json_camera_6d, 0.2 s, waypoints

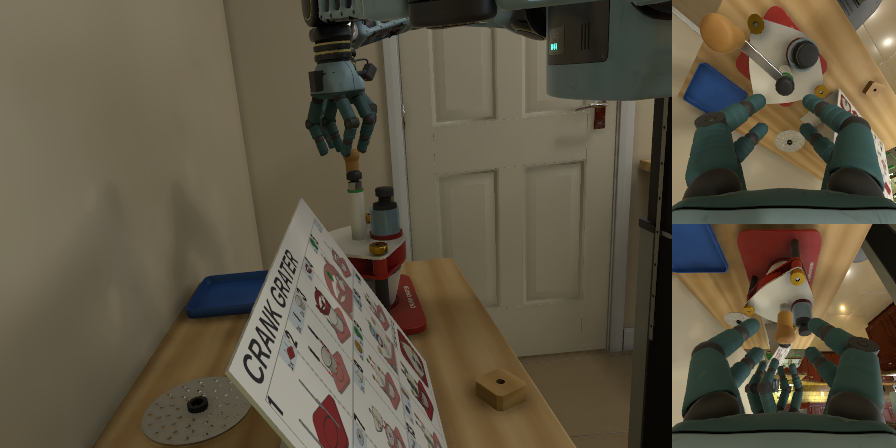R 24 -169 993, 9 96 -28, 100 -10 -2, 49, tips 19 -33 131, 19 33 131, -19 33 131, -19 -33 131. L 10 -130 861, 11 96 27, 67 13 -73, 37, tips 19 27 131, 19 -27 131, -19 -27 131, -19 27 131. Base. Camera 414, -10 -96 -27
{"right": {"position": [0.024, -0.169, 0.993], "rotation": [0.047, 0.273, 0.961, 0.995, -0.097, -0.021], "gripper": 0.049, "thumb": [0.019, -0.033, 0.131], "index": [0.019, 0.033, 0.131], "middle": [-0.019, 0.033, 0.131], "ring": [-0.019, -0.033, 0.131]}, "left": {"position": [0.010, -0.130, 0.861], "rotation": [0.736, -0.259, 0.625, 0.668, 0.133, -0.732], "gripper": 0.037, "thumb": [0.019, 0.027, 0.131], "index": [0.019, -0.027, 0.131], "middle": [-0.019, -0.027, 0.131], "ring": [-0.019, 0.027, 0.131]}, "base": [0.000, 0.000, 0.000]}

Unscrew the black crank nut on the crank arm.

{"right": {"position": [0.024, -0.169, 0.994], "rotation": [0.045, 0.275, 0.960, 0.995, -0.093, -0.020], "gripper": 0.050, "thumb": [0.019, -0.033, 0.131], "index": [0.019, 0.033, 0.131], "middle": [-0.019, 0.033, 0.131], "ring": [-0.019, -0.033, 0.131]}, "left": {"position": [0.011, -0.117, 0.864], "rotation": [0.779, -0.244, 0.577, 0.618, 0.151, -0.771], "gripper": 0.038, "thumb": [0.019, 0.027, 0.131], "index": [0.019, -0.027, 0.131], "middle": [-0.019, -0.027, 0.131], "ring": [-0.019, 0.027, 0.131]}, "base": [0.000, 0.000, 0.000]}
